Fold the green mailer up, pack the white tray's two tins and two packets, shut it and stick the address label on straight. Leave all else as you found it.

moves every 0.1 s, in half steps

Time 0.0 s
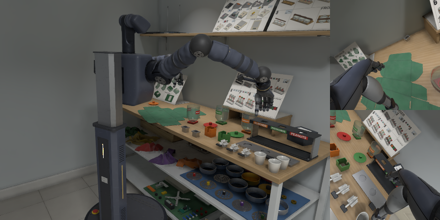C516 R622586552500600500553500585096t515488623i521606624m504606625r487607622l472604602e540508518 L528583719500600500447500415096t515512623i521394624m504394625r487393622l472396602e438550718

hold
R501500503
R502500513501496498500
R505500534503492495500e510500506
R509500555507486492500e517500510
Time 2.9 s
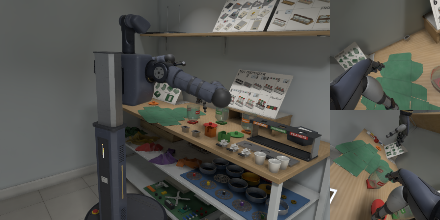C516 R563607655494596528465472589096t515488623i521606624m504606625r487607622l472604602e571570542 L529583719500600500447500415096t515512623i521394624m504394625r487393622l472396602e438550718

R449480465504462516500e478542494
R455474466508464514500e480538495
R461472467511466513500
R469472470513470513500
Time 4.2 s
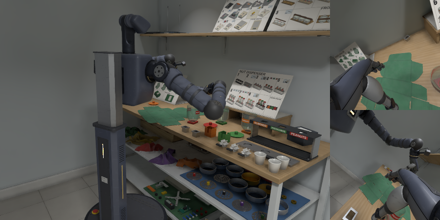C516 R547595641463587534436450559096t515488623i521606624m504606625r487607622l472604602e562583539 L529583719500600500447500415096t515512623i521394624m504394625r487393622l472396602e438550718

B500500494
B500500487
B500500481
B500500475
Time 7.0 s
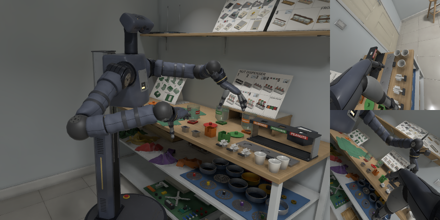C516 R516595512522587545539450577096t515488623i521606624m504606625r487607622l472604602e423583469 L586583551500600500404500527096t515512623i521394624m504394625r487393622l472396602e560550638

B500500426
B500500429
B500500432
B500500435
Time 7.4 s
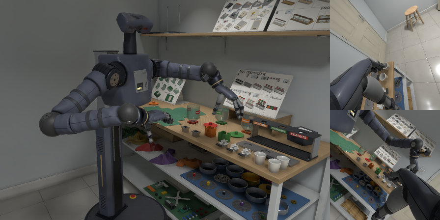C516 R496595498531587539555450567096t515488623i521606624m504606625r487607622l472604602e395583477 L573583521500600500412500548096t515512623i521394624m504394625r487393622l472396602e566550612

R502500501 B500500439
B500500444
B500500449
B500500454
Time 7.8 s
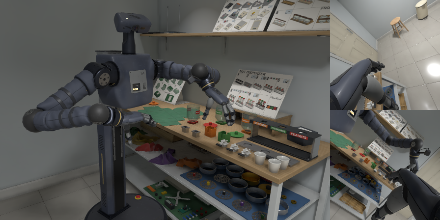C516 R478595491538587533566450556096t515488623i521606624m504606625r487607622l472604602e375583488 L558583500500600500422500563096t515512623i521394624m504394625r487393622l472396602e567550590

L502500504 B500500458
B500500463
B500500469
B500500475
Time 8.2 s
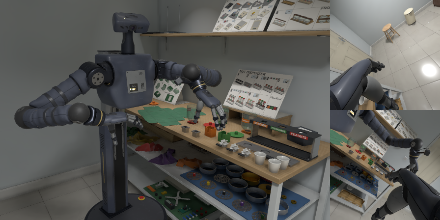C516 R465595488541587528572450548096t515488623i521606624m504606625r487607622l472604602e363583497 L546583488500600500430500571096t515512623i521394624m504394625r487393622l472396602e566550576

R502500501 B500500480
B500500486
R502500501 L502500501 B500500492
B499500497
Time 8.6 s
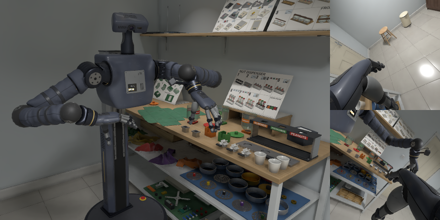C516 R460595487543587526574450545096t515488623i521606624m504606625r487607622l472604602e358583501 L541583483500600500433500574096t515512623i521394624m504394625r487393622l472396602e565550571

B494500499
B485500498
B475500497
B466500495
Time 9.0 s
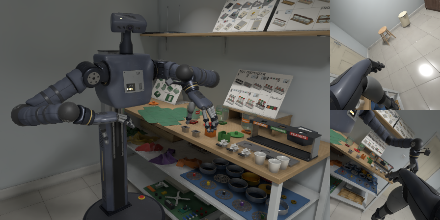C516 R456596491542587526575450544096t515488623i521606624m504606625r487607622l472604602e354583506 L537584487500600500434500575096t515512623i521394624m504394625r487393622l472396602e560550575

B458500494
B451500493
B445500492
B440501490
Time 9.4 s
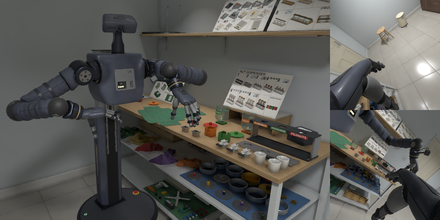C516 R440595507543587525575450543096t515488623i521606624m504606625r487607622l472604602e338583523 L520584501500600500435500576096t515512623i521394624m504394625r487393622l472396602e546550589

B436501489
B433501491
L501498503 B432500492
B433500491
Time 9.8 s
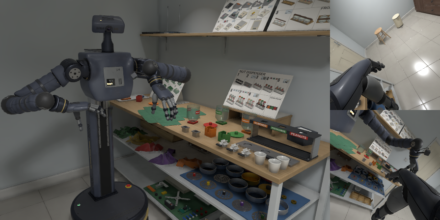C516 R418595530544587524577450541096t515488623i521606624m504606625r487607622l472604602e316583549 L497583521500600500438500578096t515512623i521394624m504394625r487393622l472396602e527550608

B435501490
B438501489
B443501492
B449500494
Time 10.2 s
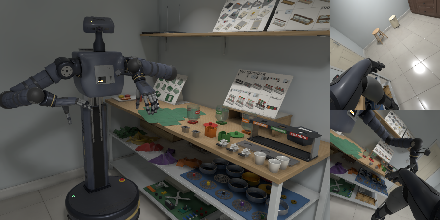C516 R397595552545587522578450538096t515488623i521606624m504606625r487607622l472604602e297583574 L477583541500600500440500580096t515512623i521394624m504394625r487393622l472396602e509550626

B456500495
B463500495
B472500495
B481500497
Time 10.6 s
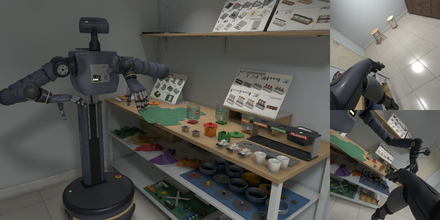C516 R386595566545587521578450537096t515488623i521606624m504606625r487607622l472604602e286583588 L465583553500600500441500581096t515512623i521394624m504394625r487393622l472396602e498550638

B490500498
B497500501
B501500507
B501500514
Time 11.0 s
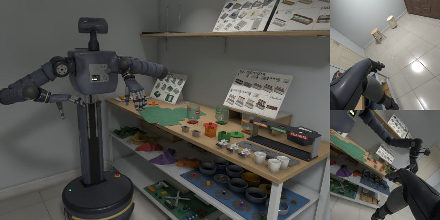C516 R385595567545587522578450537096t515488623i521606624m504606625r487607622l472604602e284583590 L464583555500600500441500581096t515512623i521394624m504394625r487393622l472396602e497550640

B500500521
R501498503 B499500527
L501498503 B499500533
R502500501500498500500 B500500538
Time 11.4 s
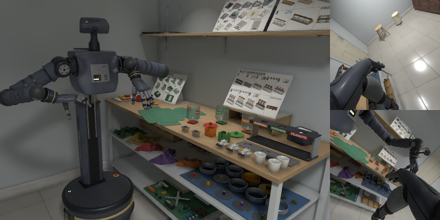C516 R393595568543587525575450543096t515488623i521606624m504606625r487607622l472604602e292583583 L474583562500600500435500576096t515512623i521394624m504394625r487393622l472396602e499550650

B500500544
R503500499 B500500550
L501500503 B499500555
B499500559
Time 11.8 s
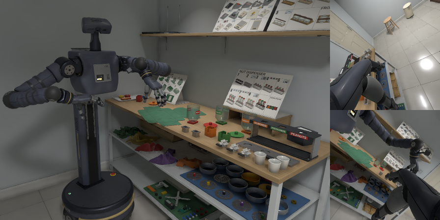C516 R410595571538587532567450555096t515488623i521606624m504606625r487607622l472604602e307583570 L490583578500600500424500565096t515512623i521394624m504394625r487393622l472396602e502550668

L501500503 B499500564
L502500501 B500500568
R502500501 B499500571
B499500574
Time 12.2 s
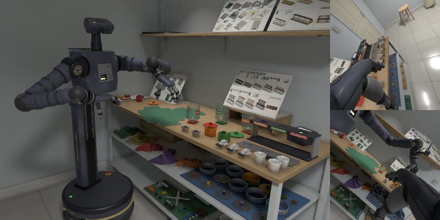C516 R431595580531587539554450567096t515488623i521606624m504606625r487607622l472604602e331583557 L508583603500600500412500548096t515512623i521394624m504394625r487393622l472396602e501550694

B499500577
B499500580
B499500581
L499500502 B499500582
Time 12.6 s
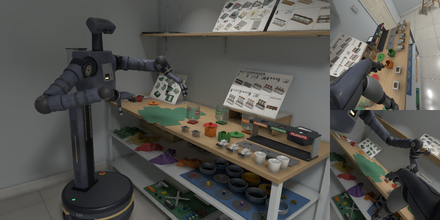C516 R453595595521587545536450579096t515488623i521606624m504606625r487607622l472604602e361583549 L522583636500600500403500525096t515512623i521394624m504394625r487393622l472396602e493550723

B499500583
B499500584
B499500583
B499500582
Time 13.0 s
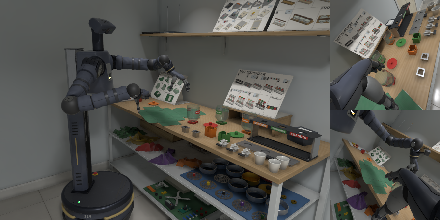C516 R471595617508587549515450585096t515488623i521606624m504606625r487607622l472604602e394583548 L527583674500600500400500500096t515512623i521394624m504394625r487393622l472396602e478550750

B500500581
B500500579
B499500576
B499500573
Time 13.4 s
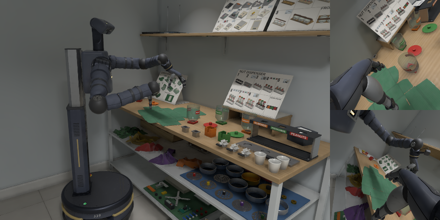C516 R483595641496587550494450586096t515488623i521606624m504606625r487607622l472604602e425583556 L524583710500600500403500476096t515512623i521394624m504394625r487393622l472396602e457550772

L498498499 B499500570
B499500566
B499500561
B499500556
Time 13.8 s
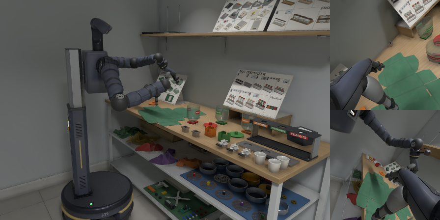C516 R488595663486587548476450583096t515488623i521606624m504606625r487607622l472604602e448583567 L514583739500600500410500456096t515512623i521394624m504394625r487393622l472396602e436550786

B499500552
B500500547
B500500541
R501500498 L501500498 B500500535
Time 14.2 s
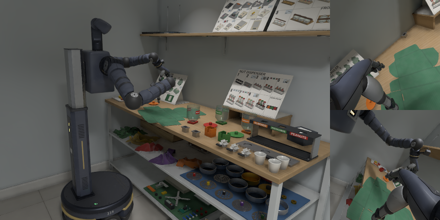C516 R489595679479587545464450579096t515488623i521606624m504606625r487607622l472604602e464583579 L503583758500600500417500444096t515512623i521394624m504394625r487393622l472396602e419550793

B499500529
B499500522
B500500516
R499500497 L501500498 B500500510
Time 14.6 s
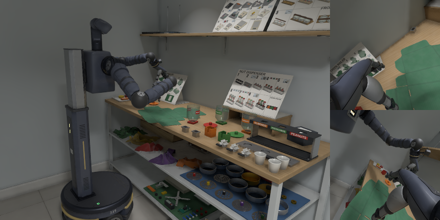C516 R488595686476587544459450576096t515488623i521606624m504606625r487607622l472604602e470583585 L497583766500600500422500438096t515512623i521394624m504394625r487393622l472396602e411550795

hold
L501500498
hold
hold
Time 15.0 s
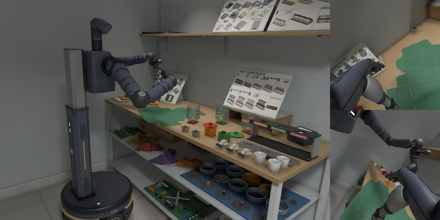C516 R488595687476587544458450576096t515488623i521606624m504606625r487607622l472604602e471583586 L497583767500600500422500437096t515512623i521394624m504394625r487393622l472396602e410550795

hold
L500502500
R500508500e500510500 L500508500e500510500
R500524500e500524500 L500522500e500524500
R500538500e500536500 L500538500e500536500
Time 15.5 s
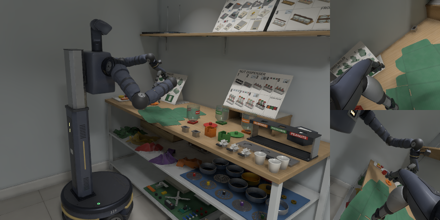C516 R488598687476587544458450576096t515488623i521606624m504606625r487607622l472604602e471585586 L497586767500600500422500437096t515512623i521394624m504394625r487393622l472396602e410552795

R500548500e497544501 L500548500e499544502
R500550500e497546501 L499550502e499546502
R500546500e500544500 L499546502e500546500
R500542500e500542500 L500544500e500544500
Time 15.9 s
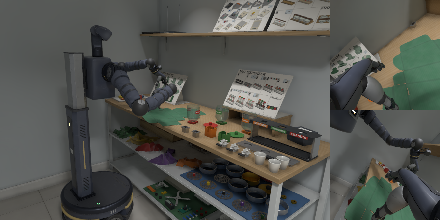C516 R488609687476587544458450576096t515488623i521606624m504606625r487607622l472604602e470595586 L497597767500600500422500437096t515512623i521394624m504394625r487393622l472396602e410562795

R500540500e500540500 L501540498e500540500
R500540500e500540500 L500540500e500540500
R500538500e500540500 L498538499e500540500
R500538500e500540500 L498538499e500540500
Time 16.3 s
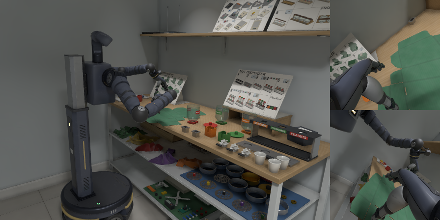C516 R489618687476587544458450576096t515488623i521606624m504606625r487607622l472604602e470604586 L497606767500600500422500437096t515512623i521394624m504394625r487393622l472396602e410572795

R499536502e500538500 L500536500e500538500
R497528501e503532499 L500528500e500532500
R498512499e504520498 L500512500e500518500
hold
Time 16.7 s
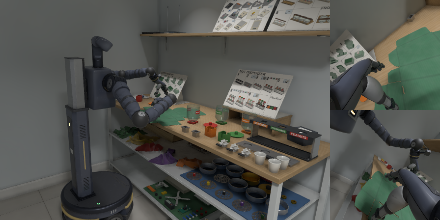C516 R488624687476587544458450576096t515488623i521606624m504606625r487607622l472604602e471611585 L497612767500600500422500437096t515512623i521394624m504394625r487393622l472396602e410578795

R500500500
hold
hold
hold
L500502500500502500500
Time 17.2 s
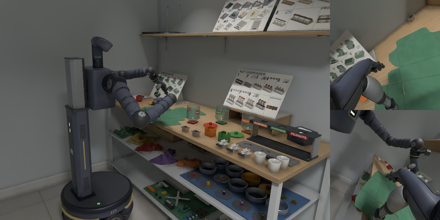C516 R488624687476587544458450576096t515488623i521606624m504606625r487607622l472604602e471611585 L497611767500600500422500437096t515512623i521394624m504394625r487393622l472396602e410578795

L507504500499506497500e497514501
L515506498498510492500e497538498
L523508500497516489500e497558493
L528512508499518486500e492572490
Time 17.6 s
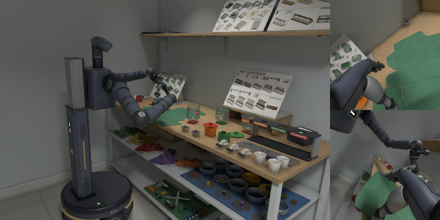C516 R488624687476587544458450576096t515488623i521606624m504606625r487607622l472604602e471611585 L500612766505600499417503444096t515512623i521394624m504394625r487393622l472396602e410585794

L528516519501518482500e487582487
L523520535502516480500e480592483
L517528552507510481500e474596477
L509536566510506483500e470592473
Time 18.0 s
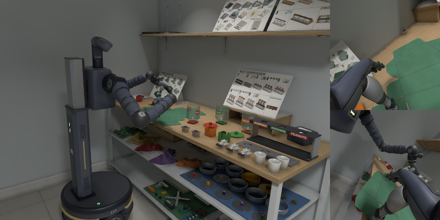C516 R488624687476587544458450576096t515488623i521606624m504606625r487607622l472604602e471611585 L506617774518598500413516454096t515512623i521394624m504394625r487393622l472396602e406605790

L498544573512502488500e466586471
L488548574514498492500e466576471
L482546569515496495500e469562474
L480540556511496497500e475546480
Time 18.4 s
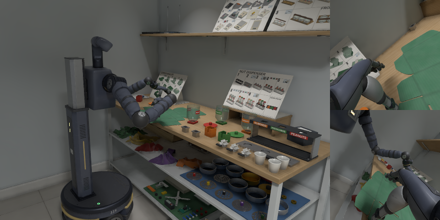C516 R488624687476587544458450576096t515488623i521606624m504606625r487607622l472604602e471611585 L504627790525597509414526456096t515512623i521394624m504394625r487393622l472396602e399621784

L486528536507496500500e482528487
L492512516e492512493
hold
hold
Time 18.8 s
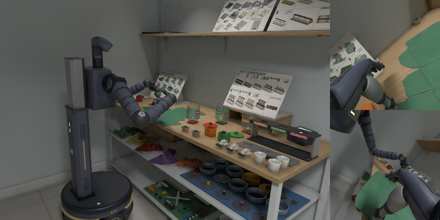C516 R488624687476587544458450576096t515488623i521606624m504606625r487607622l472604602e471611585 L502630795525596512415528455096t515512623i521394624m504394625r487393622l472396602e397625783

hold
Rt500501500i500499500m500499500r500499500 L498500499t500499500i500501500m500501500r500501500
R499508497t500509501i500491501m500491500r500491500l500493504 L498506499t500491501i500509501m500509500r500509500l500507504
R498518492500502500500t500511501i500487501m500488500r500488500l500491505 L500510500t500489501i500513501m500512500r500512500l500509505
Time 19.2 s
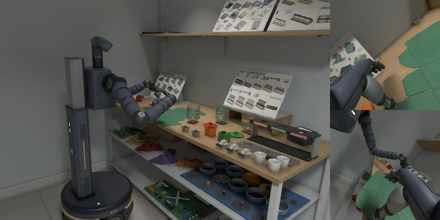C516 R488625686476587544458450576092t515493624i521599625m504601625r488601622l472601604e470611585 L502631795524596513415527455092t515507624i521401625m504399625r488399622l472399604e396625782

R499524490t500515501i500486501m500488500r500488500l501491504 L500512500t500485501i500514501m500512500r500512500l501509504
R498524492500502500500t500513500i500488500m500488500r500488500l501490504 L500510500t500487500i500512500m500512500r500512500l501510504
R500522493500504500500t500512500i500489500m500488500r500488500l500492503 L500512500t500488500i500511500m500512500r500512500l500508503
R500522493t500513500i500489500m500488500r500488500l500487502 L500512500t500487500i500511500m500512500r500512500l500513502
